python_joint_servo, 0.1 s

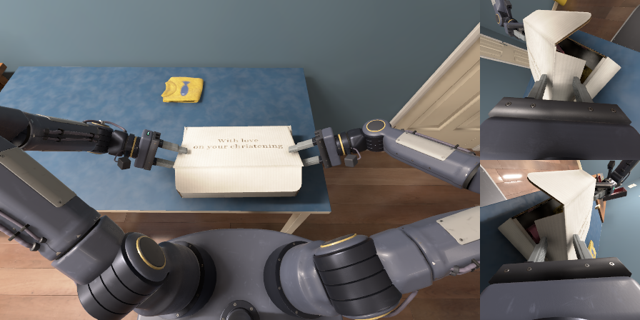R joints 70 56 61 109 -9 53 -170, 394 -172 136, -2 88 -47, 38 44 81, 51. L joints 35 37 7 109 -144 -62 -31, 389 184 136, 0 -88 -47, -39 44 -81, 52. Torso joints 521. Base. Head 0 60. Camera 39 0 737, 49 0 -87, 0 -100 0
right.servo_j([1.226, 0.984, 1.056, 1.899, -0.162, 0.926, -2.958])
right.gripper.move(0.051)
left.servo_j([0.613, 0.637, 0.124, 1.909, -2.509, -1.086, -0.537])
left.gripper.move(0.052)
torso.move(0.521)
base.move(0.000, 0.000, 0.000)
head.move(-0.001, 1.051)

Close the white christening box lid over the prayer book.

right.servo_j([1.213, 0.940, 1.083, 1.922, -0.234, 0.905, -2.864])
left.servo_j([0.558, 0.575, 0.103, 1.941, -2.539, -1.021, -0.477])
left.gripper.move(0.051)
torso.move(0.520)
